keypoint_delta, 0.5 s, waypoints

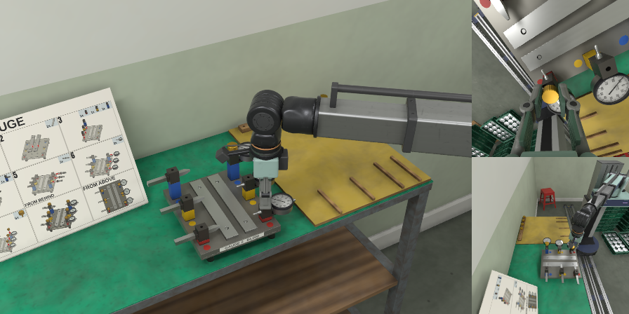R 44 819 934, 0 100 0, 2 0 100, 24. Base. Camera 926, -2 60 80, 100 3 0

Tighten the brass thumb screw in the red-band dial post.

R500500500513500486487500513 B500500500
